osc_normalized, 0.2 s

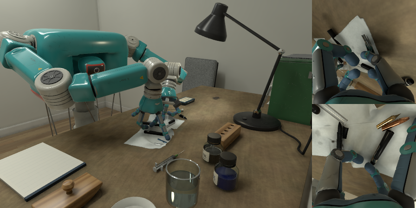R 479 -24 15, -18 3 -98, -10 -99 -1, 8, tips 0 -10 111, 95 0 110, 0 11 111, -92 0 112. L 455 86 11, 19 -51 -84, -62 59 -51, 6, tips 0 0 123, 20 0 91, 0 -19 91, -19 0 91. Camera 930 -500 315, -63 72 -31, 75 66 -1

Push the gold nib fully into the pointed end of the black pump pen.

[0.000, 0.000, 0.000, 0.000, 0.000, 0.000, 0.87, 0.000, 0.000, 0.000, 0.005, 0.000, -0.007, 0.000, 0.000, 0.000, 0.000, 0.000, 0.000, 0.000, 0.000, 0.000, 0.000, 0.000, 0.000, 0.78, 0.000, 0.000, 0.000, 0.000, 0.000, 0.000, 0.000, 0.000, 0.000, 0.000, 0.000, 0.000]
